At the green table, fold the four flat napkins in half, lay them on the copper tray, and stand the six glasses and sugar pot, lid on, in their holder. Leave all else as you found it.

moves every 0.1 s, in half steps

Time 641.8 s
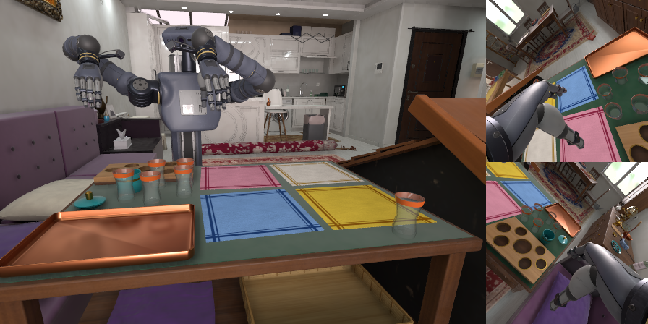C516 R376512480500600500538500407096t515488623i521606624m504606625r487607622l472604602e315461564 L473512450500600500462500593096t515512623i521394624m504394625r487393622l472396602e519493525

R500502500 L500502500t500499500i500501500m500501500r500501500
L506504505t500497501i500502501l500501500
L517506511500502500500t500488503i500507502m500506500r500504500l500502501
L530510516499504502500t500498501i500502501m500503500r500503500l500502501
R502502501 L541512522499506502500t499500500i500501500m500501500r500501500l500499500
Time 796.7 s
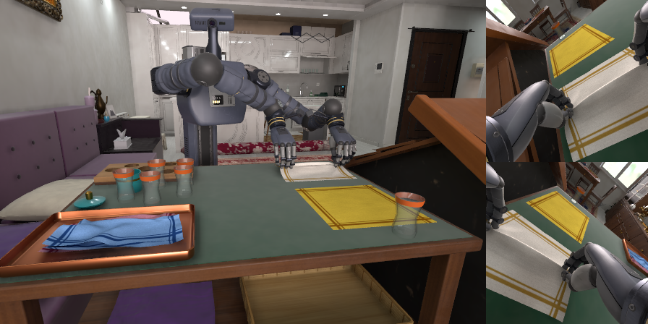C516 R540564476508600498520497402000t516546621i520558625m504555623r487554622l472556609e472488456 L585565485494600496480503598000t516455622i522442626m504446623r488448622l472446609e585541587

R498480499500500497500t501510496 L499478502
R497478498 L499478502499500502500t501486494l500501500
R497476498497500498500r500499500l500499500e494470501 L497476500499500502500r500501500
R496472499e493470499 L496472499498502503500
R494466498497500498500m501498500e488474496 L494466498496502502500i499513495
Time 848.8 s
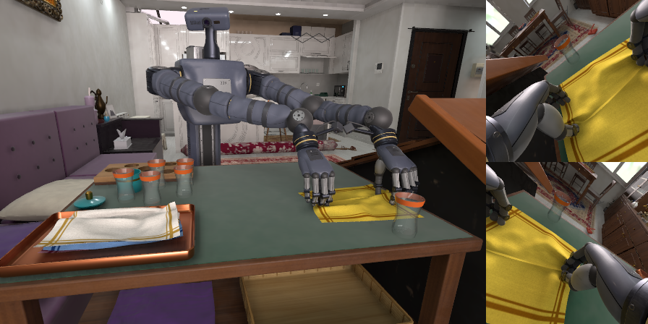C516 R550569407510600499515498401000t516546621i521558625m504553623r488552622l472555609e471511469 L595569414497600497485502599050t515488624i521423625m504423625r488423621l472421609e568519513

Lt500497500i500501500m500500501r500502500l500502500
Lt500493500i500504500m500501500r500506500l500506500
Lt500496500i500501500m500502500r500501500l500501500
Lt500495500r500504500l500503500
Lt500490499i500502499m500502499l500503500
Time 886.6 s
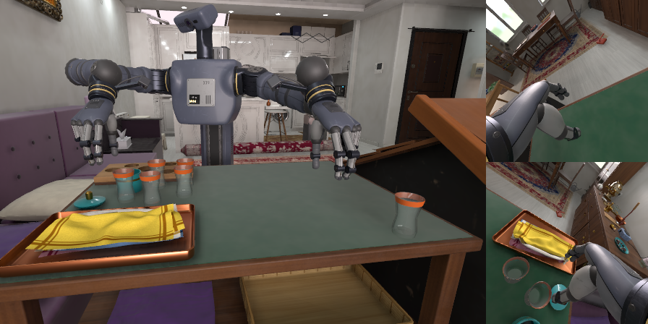C516 R417539404504600497502497400078t515500625i524594626m506593625r490540566l479539559e360488490 L544539377500600495469505595071t515494625i523408626m506408625r490459565l479461559e562514477

R510508523502504504500t500508500i500497500m500497500r500500499l500500499 L578508488501496498500t500496500i500501500m500505500r500501500l500500499
R510508523503504502500t500499499r500500501l500500501 L580508489501496498500t500503500i500501500m500501500r500500501l500500501
R508510522503504502500t499500500i500499500r500501500 L580508489501494498500t500501500i500504500m500501500r500500501
R508510522502504501500t500507500i500496500m500494499r500501499l500500499 L578508488t500498500i500501500m500501500
R509510520502504501500t500503500i500497500m500497500r500501500l501500500 L577508487500496500500t500491500i500502501m500504500r500500498l501500498
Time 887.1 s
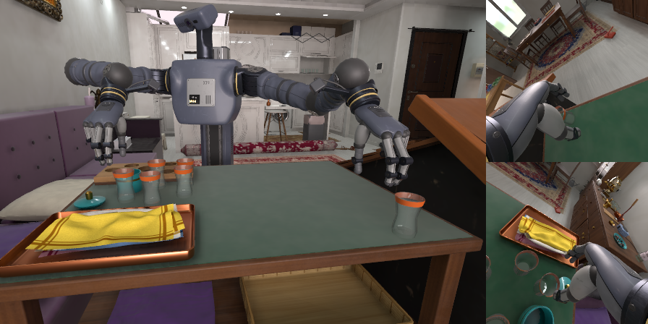C516 R419541410502600498498498400068t515506625i524591626m506588625r490541565l479539559e359488490 L566541374500600496466504594069t515494625i523409626m506411626r490460566l478461559e564512478

R508512519503504502500i500497500r500500501 L578510488501494498500t500501500i501500500m500501500r500500501l501500500
R506514518502504504500t500501500m500499500r500499501 L576512488501496498500t500496500i500505500m500504500r500500499l500500499
R506520515t500508500i500497500m500495500r500500498l500500499 L556520491501496498500t500504499i500499499m500499499r500500501l500500501
R506524512502502501500t500501500i500501500m500499500r500499500l499500500 L535524495t500501500m500500499
R503526510t500497499i500499499m500502500 L517528498t500503500i500501500m500498500
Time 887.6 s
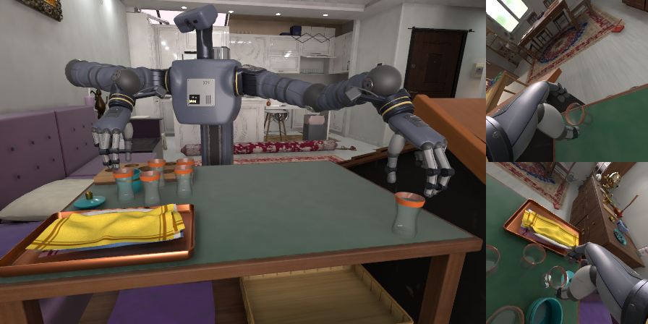C516 R421545414500600500495500400061t515511625i524588626m506585625r490540565l479539559e359489490 L581545372501600498462502593066t515493624i524410625m506413625r490460566l479461559e560508474

R502528504i500499500r500500501l500500501e500504500 L507528498
R502530501t500497500e500506500 L503530500
R500530500e500508500 L500528500
R499528502e500504500 L499526502
R500522500e500506500 L498522499
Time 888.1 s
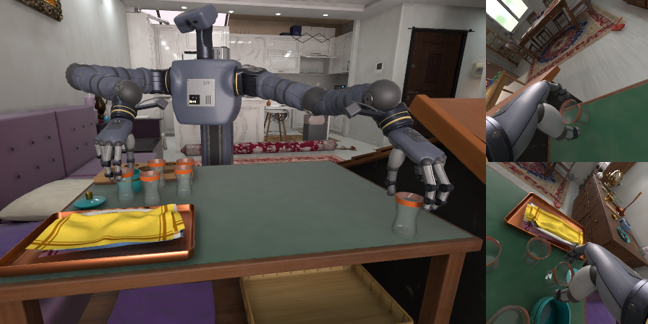C516 R421553414500600500495500400067t515505625i524587626m506588625r490540566l479539560e360492490 L582553372501600497462503593067t515494625i524413626m506412625r490460566l479461559e560511474

R500518500e500506500 L500518500
R500514500 L499514502
R500508500 L500508500
hold
hold
hold
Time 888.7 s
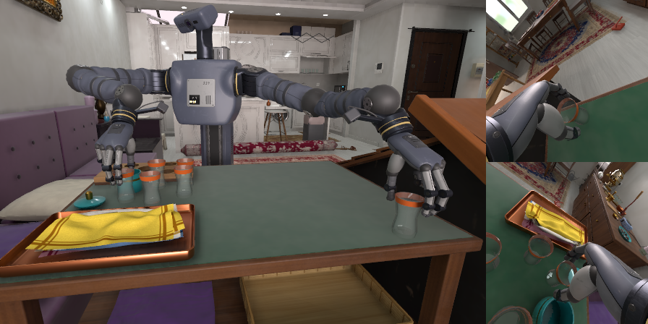C516 R421555414500600500495500400067t515505625i524587626m506588625r490540566l479539560e360493490 L582555372501600497462503593067t515494625i524413626m506412625r490460566l479461559e559512474

hold
hold
hold
L497500500
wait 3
Rt500504500i500497500m500495500 Lt500496500i500503500m500505500
hold
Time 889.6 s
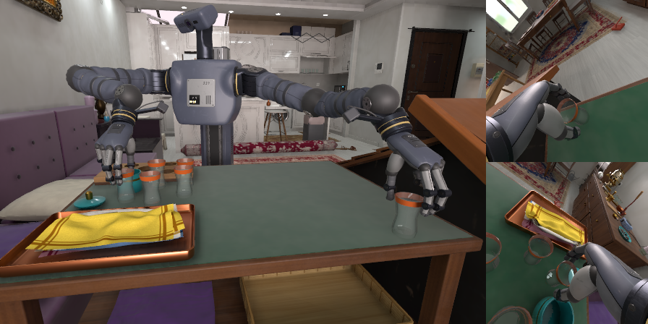C516 R421555414500600500495500400063t515507625i524586626m506585625r490540566l479539560e360493490 L582555372501600497462503593063t515492625i524414626m506414625r490460566l479461559e559512474

Rt500504500i500497500m500495500 Li500504500m500505500
Rt500504500i500496500m500495500 Lt500497500i500504500m500505500
Rt500504500i500496500m500495500 Lt500497500i500504500m500505500
Rt500504500i500496500m500495500 Lt500497500i500504500m500505500
Rt500504500i500496500m500495500 L500502500t500496500i500505500m500505500
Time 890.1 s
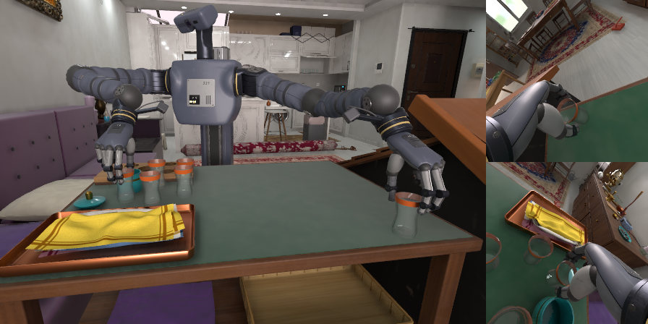C516 R421555414500600500495500400051t515513625i523580626m506578625r490540566l479539560e360493490 L582555372501600497462503593052t515488625i524420626m506422625r490460566l479461559e559512474

Rt500504500i500495500m500495500 Lt500496500i500505500m500505500
Rt500504500i500495500m500495500 L500502500t500496500i500505500m500505500
Rt500504500i500494500m500495500 Lt500496500i500506500m500505500
Rt500504500i500494500m500495500 Lt500496500i500506500m500505500
Rt500505500i500494500m501500500 Lt500495500i500506500m500505500
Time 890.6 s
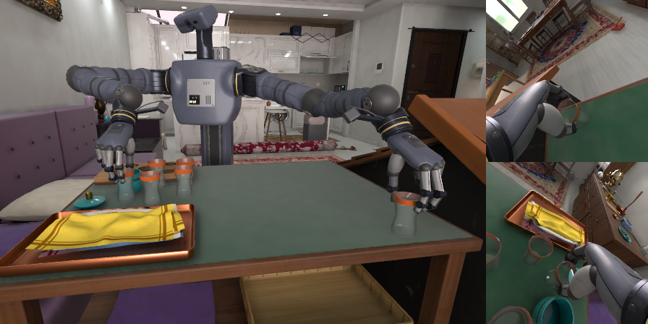C516 R421555414500600500495500400040t515517625i524573626m506572625r490540566l479539560e360493490 L582555372501600497462503593041t515483625i524427626m506428626r490460566l479461559e559512474

Rt500501500i500498500m500499500 Lt500497499i500502499m500501499
Rt500506499i500497499m500497499r500500499l500500499 Lt500491499i500504499m500503499r500500498l500500499
Rt501511498i499494498m500493498r500500497l501500497 Lt501485497i499506498m500505498r500500497l501500497
Rm500494498 Lt501484497m500506498
Rt501512498r500500497l501501497 Lt501484497i499508498m500508498r500500497l501499497
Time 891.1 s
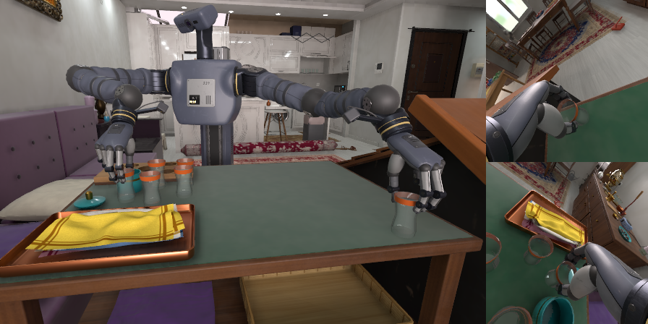C516 R421555414500600500495500400038t515518624i524571625m506571625r490540564l479539557e360493490 L582555372501600498462503593038t515481624i524428625m506429625r490460563l479461557e559512474

Rr500500497l501500497 Li499509499r500500497
Rr500500497l500500498 Ll500500498
Ri500494499r500500497l500500498 Lr500500497l500500498
hold
Rm500494499r500501497l500501498 Lr500499497l500499498
Ri499494499l500501498
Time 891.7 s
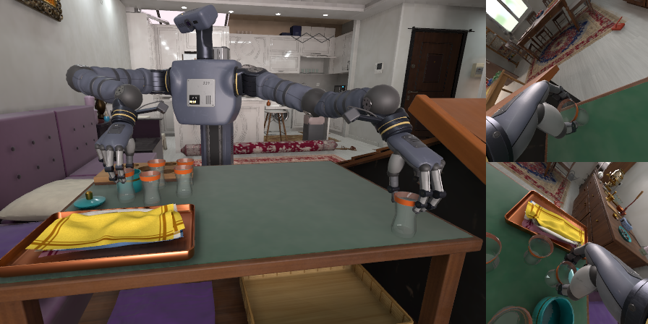C516 R421555414500600500495500400038t516518624i524571625m506571625r490540559l479540554e360493490 L582555372501600498462503593037t515481624i524429626m506429625r490460559l479460553e559512474

R500498500t501513498l500501498 L499498502
R499490502r499501498 L499494502r500499499l500499498
R499482502i499493499m500493498l500501499 L498488503
R500476500r500501499 L496480505
R502470501t501514498r500502499 L495476506r499499499
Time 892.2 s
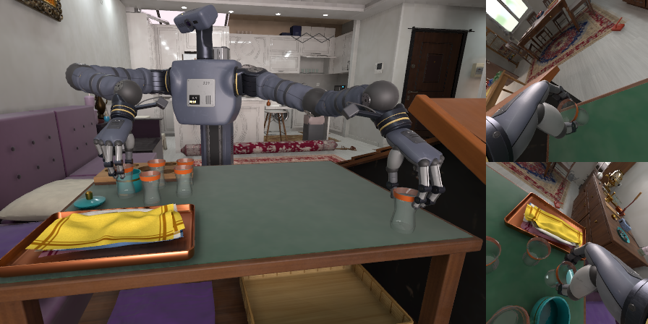C516 R421551414500600500495500400037t516518624i524571625m506571626r490542556l478542551e360492490 L581552372501600498462503593037t515481624i524429626m506429625r490458557l478458551e560512475

R502466501 L493474505e513484506
R500462500t501516497i499493498m500492497 L492472507
R499462502 L492472507
R498464503 L488472511
R494468508i499493499e491474508 L480472515
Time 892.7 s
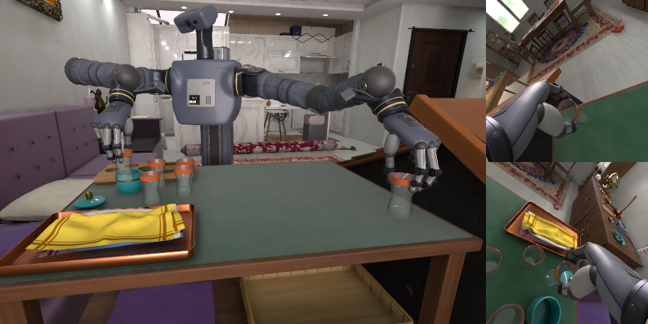C516 R421541415500600500495500400037t516518625i524571625m507570625r490543556l478542551e359487491 L579544374502600497462503593037t515481624i524429626m506429625r490458556l478458551e564510477

R492476514e486478512 L466478527500504500500
R489484517e486484512 L446486542502506501500
R488494518 L433494552502508501500
R485498522 L429498554499508502500
R484500523 L431498555499508502500
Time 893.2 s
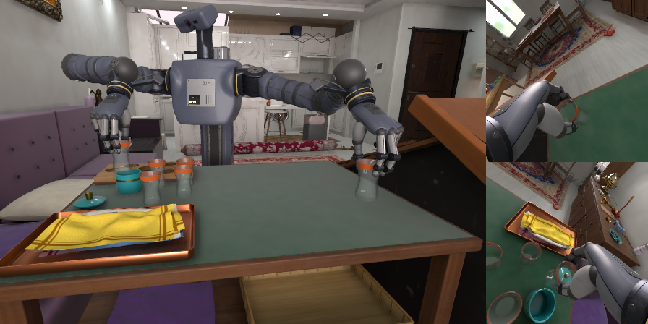C516 R418537419500600500495500400037t516518625i524571626m507570625r490543556l478542551e355484494 L564540385501600497467503594037t515481624i524429626m506429625r490458556l478458551e573512487

R486502524 L431498555502508501500
R484502523 L429498554502508501500
R484502523 L429498551502508501500
R485500522 L431498552502508501500
R485500522 L429498554502508501500
